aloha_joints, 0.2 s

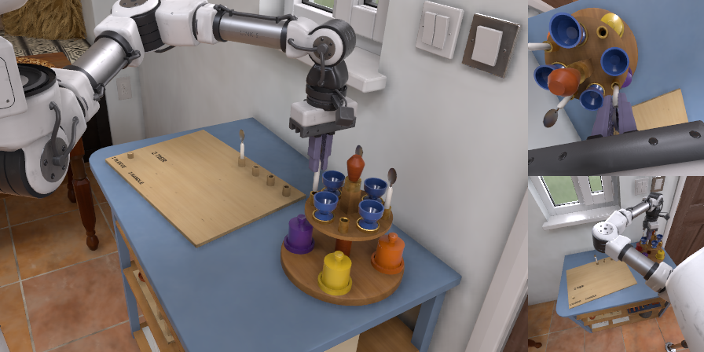R joints -36 105 85 105 -106 -90 -145, 697 -148 217, 0 0 -100, -97 25 0, 8. Torso joints 610. Base. Camera 96 -630 644, 59 62 -51, 73 -68 3
[-0.634, 1.841, 1.491, 1.839, -1.848, -1.577, -2.530, 0.08, 0.610, 0.000, 0.000, 0.000]

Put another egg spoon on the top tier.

[-0.641, 1.834, 1.493, 1.844, -1.846, -1.565, -2.554, 0.00, 0.610, 0.000, 0.000, 0.000]
